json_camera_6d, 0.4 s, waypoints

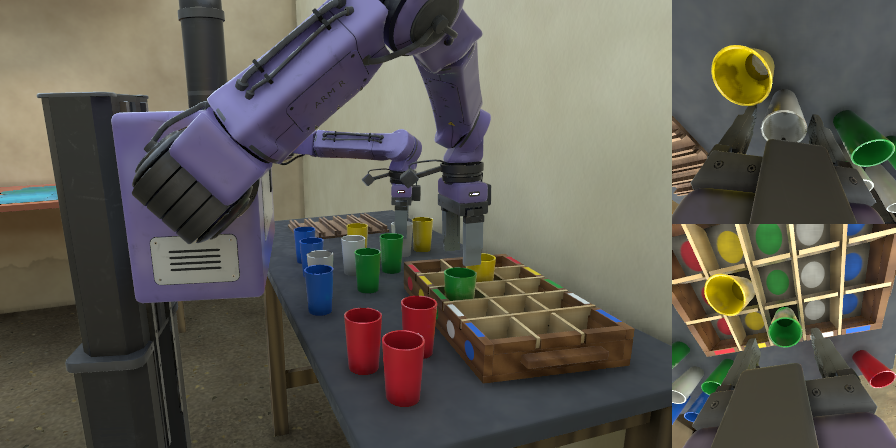R 216 46 822, 6 97 24, 16 23 -96, 74. L 171 14 1236, 2 97 24, -18 24 -95, 74. Base. Camera 384, -3 -97 -24
{"right": {"position": [0.216, 0.046, 0.822], "rotation": [0.985, -0.097, 0.141, 0.160, 0.232, -0.959], "gripper": 0.074}, "left": {"position": [0.171, 0.014, 1.236], "rotation": [0.983, 0.022, -0.183, -0.183, 0.242, -0.953], "gripper": 0.074}, "base": [0.000, 0.000, 0.000]}

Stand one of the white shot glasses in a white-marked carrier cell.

{"right": {"position": [0.216, 0.045, 0.821], "rotation": [0.987, -0.069, 0.148, 0.160, 0.234, -0.959], "gripper": 0.074}, "left": {"position": [0.171, 0.014, 1.235], "rotation": [0.983, 0.022, -0.183, -0.183, 0.242, -0.953], "gripper": 0.074}, "base": [0.000, 0.000, -0.001]}
